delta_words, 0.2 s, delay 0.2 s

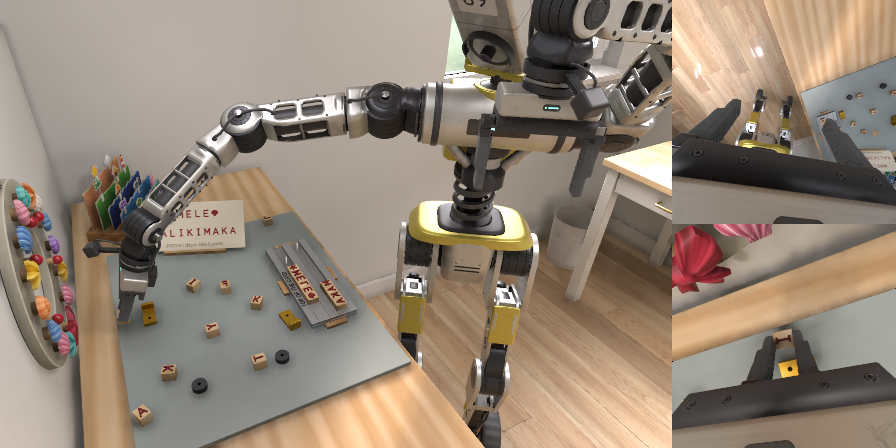R -446 711 759, -36 93 -13, -35 0 94, 25. L 248 291 551, 0 100 0, -99 0 16, 110. Base. Camera 766, 0 54 84, 100 0 0

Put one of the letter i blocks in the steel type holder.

R right 44 up 26 away 14 ccw 10 close 24 L right 0 B500500500
